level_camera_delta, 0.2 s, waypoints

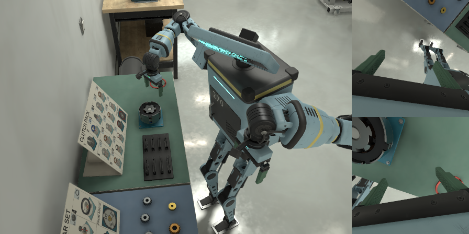R -141 1106 1308, 1 100 1, -69 0 72, 110. L 220 772 537, 0 100 0, -43 0 90, 110. Base. Camera 1217, -1 71 70, 100 1 0

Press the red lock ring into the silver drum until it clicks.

R507524590499473500500 L500500500500500500500 B499500500
